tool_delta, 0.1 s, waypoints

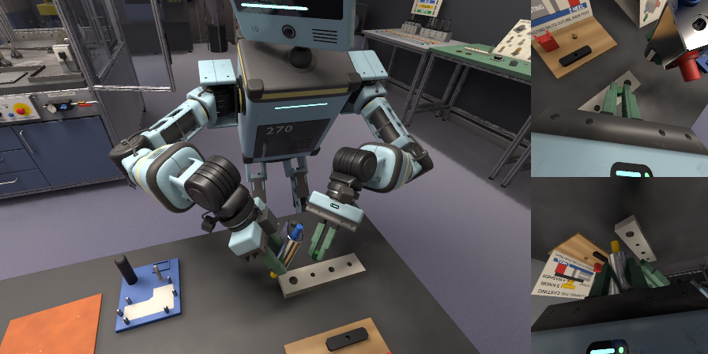R 30 441 295, 55 82 -15, 9 12 99, 31. L 113 470 335, -40 70 -59, -83 -1 55, 10. Base. Camera 564, 0 62 79, 100 0 0

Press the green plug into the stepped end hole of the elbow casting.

R499500499499500499469 L517514452503503489490 B500500500
